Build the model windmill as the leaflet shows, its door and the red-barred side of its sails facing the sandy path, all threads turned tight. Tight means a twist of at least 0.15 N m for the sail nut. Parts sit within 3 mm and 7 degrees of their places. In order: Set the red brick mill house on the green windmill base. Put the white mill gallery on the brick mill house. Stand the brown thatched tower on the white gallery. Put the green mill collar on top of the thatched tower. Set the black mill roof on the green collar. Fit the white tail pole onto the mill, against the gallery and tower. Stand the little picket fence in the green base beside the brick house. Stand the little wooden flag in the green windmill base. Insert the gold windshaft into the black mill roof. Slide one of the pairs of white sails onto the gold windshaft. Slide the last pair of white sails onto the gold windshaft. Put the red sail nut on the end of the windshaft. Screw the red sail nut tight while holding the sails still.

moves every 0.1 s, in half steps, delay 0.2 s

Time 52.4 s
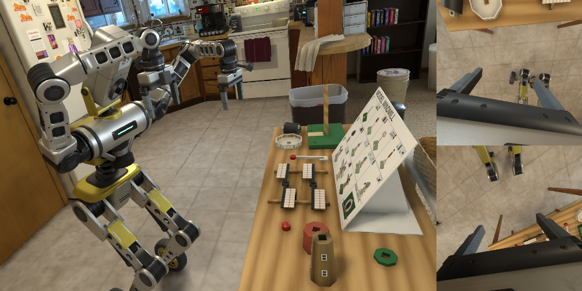C526 R445575482500600500554500584110e383534448 L500601548500600500447500415110e459553607

hold
R500496500 L500496500
R500484500e500484500 L500484500e500484500
R500468500e500466500 L500468500e500466500
R500456500e500456500 L500456500e500456500
R500448500e500456502 L500448500e498454498
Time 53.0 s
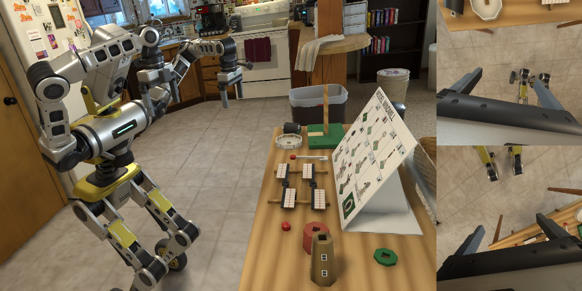C526 R445573482500600500553500584110e383533448 L500598548500600500447500415110e458552607

R500448500e502458502 L500448500e498456498
R500456500e500460502 L500456500e500458500
R500464500e500460500 L500464500e500460500
R500462502e500460500 L500462500e500460500
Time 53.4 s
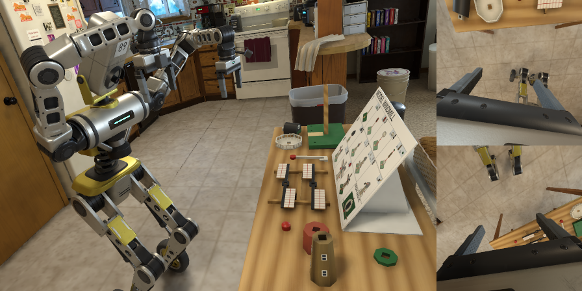C526 R445563482500600500553500584110e383523449 L500589549500600500447500415110e458542607

R500458500e500460500 L500458500e500460500
R500460500e500460500 L500460500e500460500
R500466500e500460498 L500466500e502462502
R500476500e498462496 L500476500e502466504
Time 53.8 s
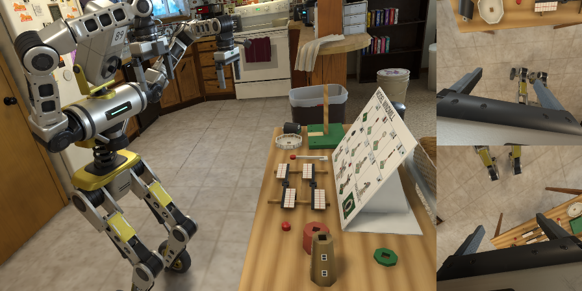C526 R445553482500600500554500584110e383515449 L500579549500600500447500415110e458533607

hold
R500498500
hold
hold
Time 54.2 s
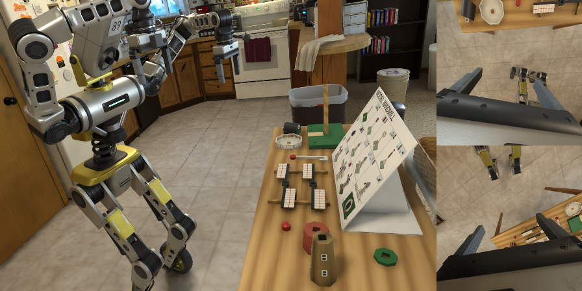C526 R445549482500600500553500584110e382507448 L500575548500600500447500415110e459526607

hold
B500500501
B502500508
B506500521
B510500535
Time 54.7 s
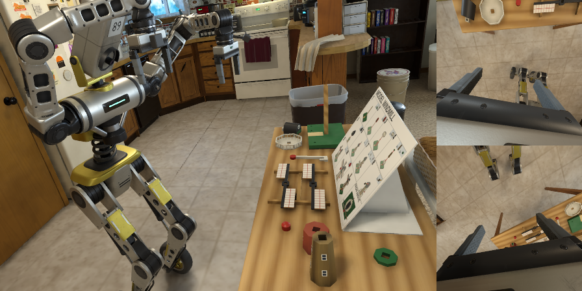C526 R445549482500600500553500585110e383508448 L500575549500600500447500415110e458526607

L502500502 B514501548
R502500502 L500500502 B517501558
B519501566
L500500502 B520501571
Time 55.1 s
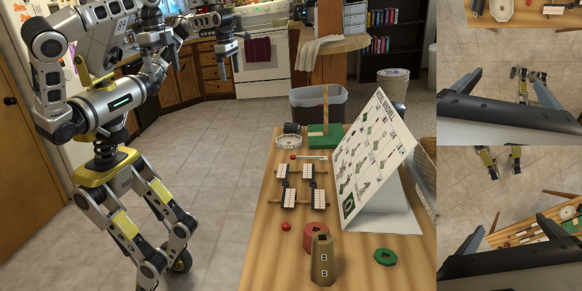C526 R452549487500600500545500589110e394508448 L501574559500600500455500411110e454526613

B521501573
B521502573
B519502570
B517501563
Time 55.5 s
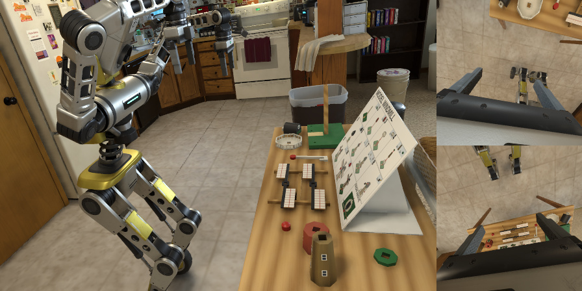C526 R466549499500600500528500596110e418508450 L499574578500600500472500404110e442527625

B515500554
B513500544
L500500498 B509501532
L500500498 B505501517
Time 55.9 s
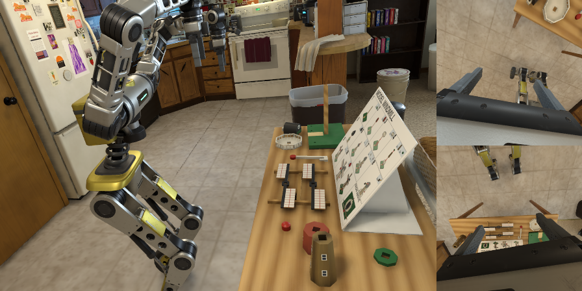C526 R478549516500600500506500600110e439508457 L493575601500600500494500400110e428527633

R498500498
L502498496
L502500498
hold
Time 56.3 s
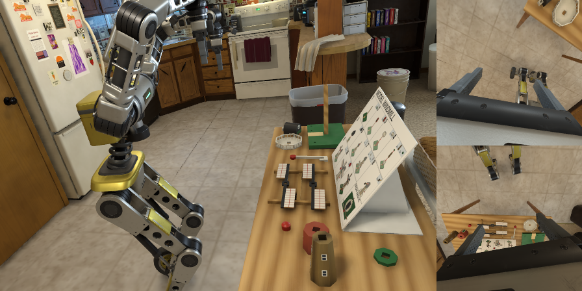C526 R481549522500600500500500600110e446508460 L491575607500600500500500400110e424527635

hold
hold
R510514482498502496500
R520532462498506490496
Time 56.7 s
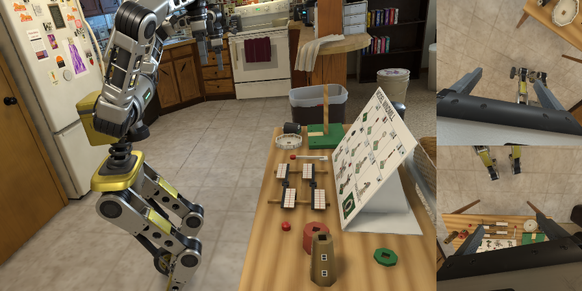C526 R480549521500600500500500600110e446508459 L491575607500600500500500400110e425526634

R529548440498510486500
R535556426496512482500e485504438
R539562420494512480497e493514434
R539564420494512478494e503526430
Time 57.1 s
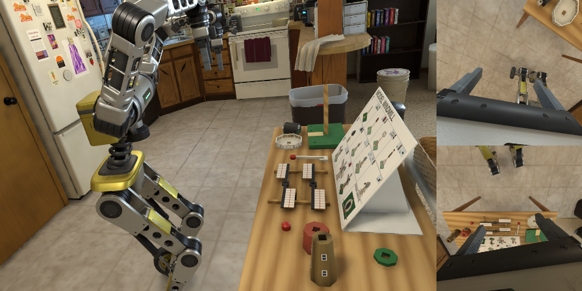C526 R484555514506600499504501600106e445508452 L491575607500600500500500400110e425526634

R541566418496512478500
R541564418496512480500e503536434
R539562418494512480500e503538440
R541562418494514480495e501540442
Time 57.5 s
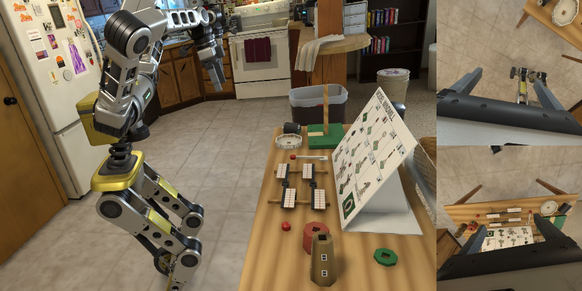C526 R493569496521597493514504599100e444513437 L491575607500600500500500400110e425526634

R541562418494514478500e499542444
R539564418494512478497e505552442
R539562420494512480500e507564440
R539562418496512480500e503570442
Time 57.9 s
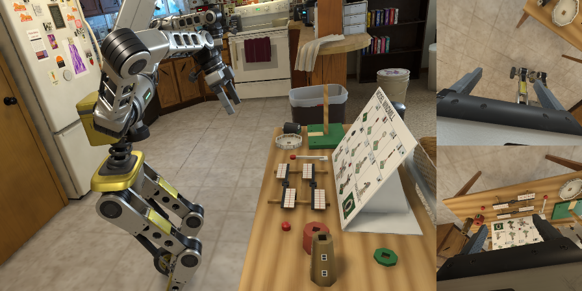C526 R501583477535593486524505597095e444522424 L491575607500600500500500400110e425527634

R539562416494512478500e499576444
R539562418494514478495e495580446
R539562418494514478500e491582454
R541560418494512478497e486576460
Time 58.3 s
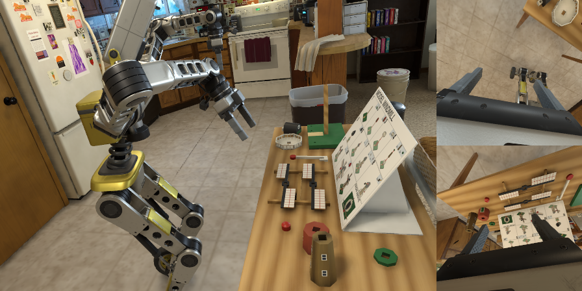C526 R509597459547586479534505594092e445537411 L491574607500600500500500400110e425526634

R539560418494512480500e482570464
R539560416496512480500e482568472
R539562416496510482500e480550478
R539562418496508486500e484544484
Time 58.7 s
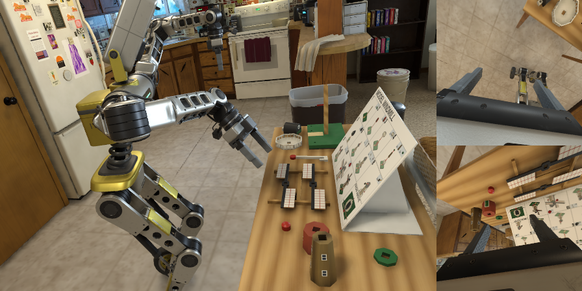C526 R517611441557577470543503590084e442554402 L491575607500600500500500400110e425527634

R539562420498506490500e488544488
R537564418498504494497e494532494
R535562420
R533558428500500498500
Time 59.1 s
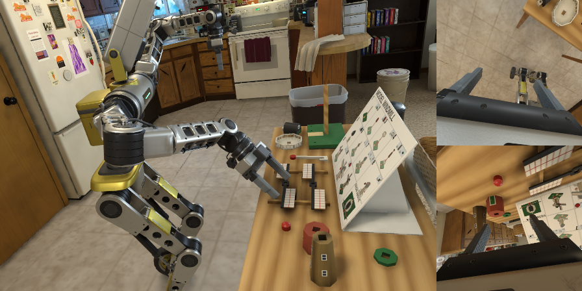C526 R525625423562570464549500587084e438565398 L491574607500600500500500400110e425526634

R527544444
R520530460
R512514480
hold
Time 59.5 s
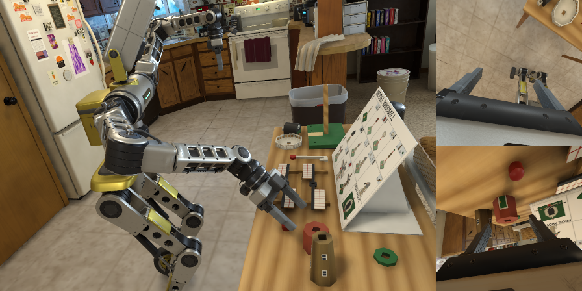C526 R531636409563568463550500586081e438569398 L491575607500600500500500400110e425526634

hold
hold
hold
R512510496
R522520490
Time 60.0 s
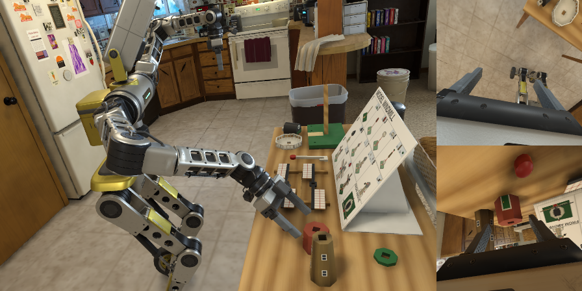C526 R533639405563568464550500587081e439569399 L491575607500600500500500400110e425526634

R528528486
R528530484
R526526486
R520520490
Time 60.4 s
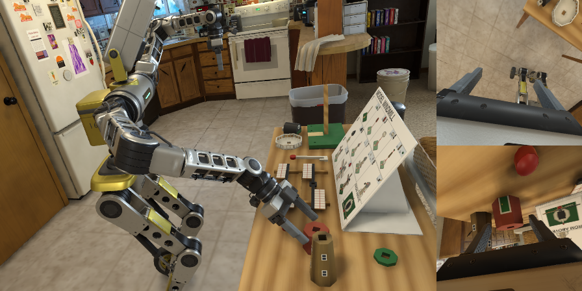C526 R538644402563568464550500587081e443571400 L491575607500600500500500400110e425526634

R512512494
hold
hold
R500500500500500500469
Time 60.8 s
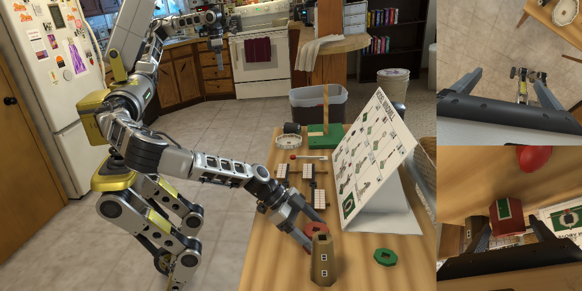C526 R541648400563568464550500587081e447572403 L491575607500600500500500400110e425526634

hold
hold
hold
hold
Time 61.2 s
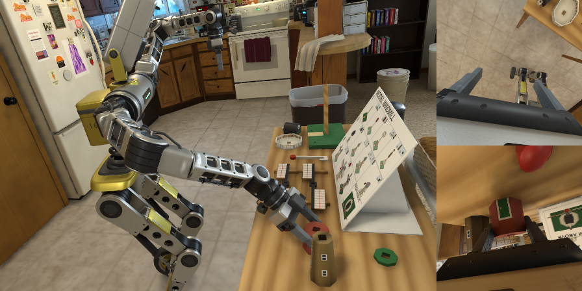C526 R541647400563568464550500587061e447572403 L491575607500600500500500400110e425526634

hold
R498480500
R492458500
R472440500
R452434499
R440426497
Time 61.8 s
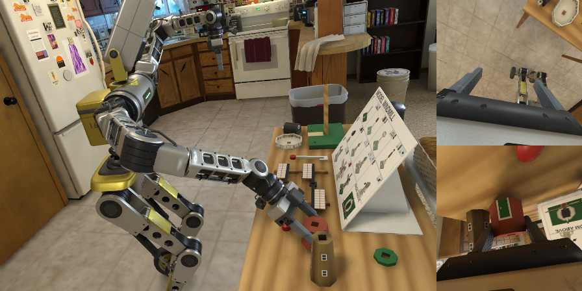C526 R540642400563568464550500587061e445571402 L491575607500600500500500400110e425526634

R434422499
R430422499
R430422497
R430420497
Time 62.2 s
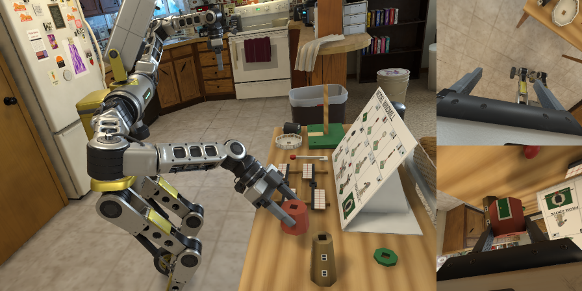C526 R528628400563568464550500587061e429568395 L491575607500600500500500400110e425526634

R430420499
R432424499
R438430497
R452444497
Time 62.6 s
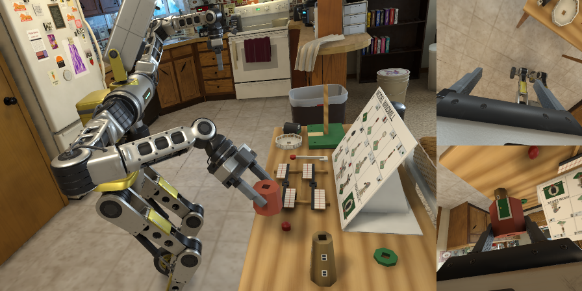C526 R513610400564568464550500587061e411572392 L491575607500600500500500400110e425526634

R466462498
R482480500498500500500
hold
hold
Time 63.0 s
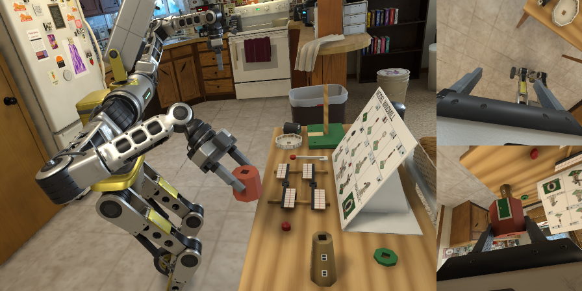C526 R501598400563568464550500587061e402576392 L491575607500600500500500400110e425526634

hold
B503500502
B513500509
B526500518
B540501527
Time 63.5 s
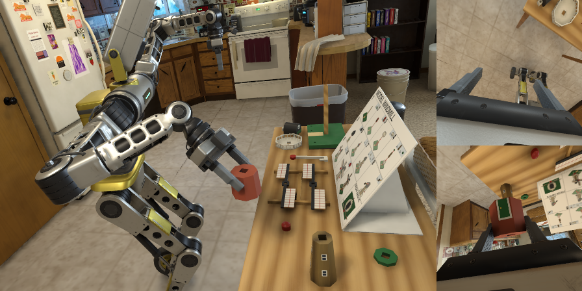C526 R502597401564568463550500587061e402576392 L491574607500600500500500400110e425526634

R506502502 B550502534
L502502502 B557502539
R502500502 B561502541
B561502541
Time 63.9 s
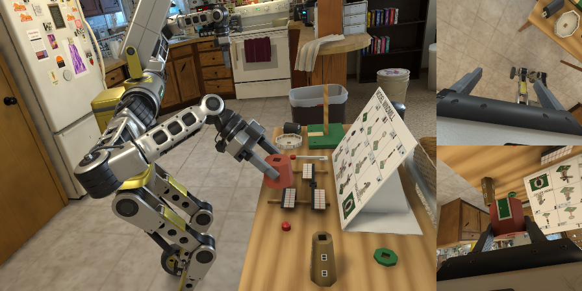C526 R526598410566568468543500590061e428576394 L500574615500600500508500400110e432526637

B557502539
B549502534
B539501527
B527501519
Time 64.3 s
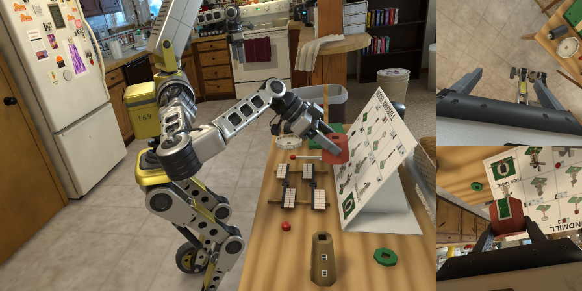C526 R562598426569568476533500594061e470576400 L513575627500600500519500402110e444526642

R496498498 B514500510
L498498498
hold
R498498498
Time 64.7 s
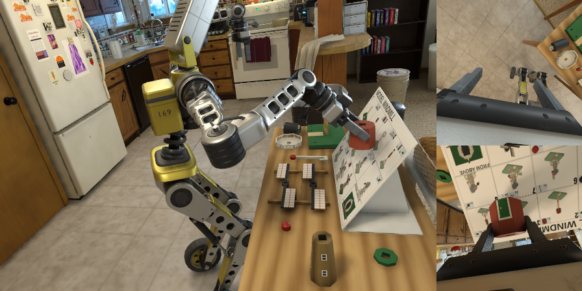C526 R584598440571568481526501597061e490576406 L521575637500600500526500404110e449526646

Re498510500
hold
hold
hold
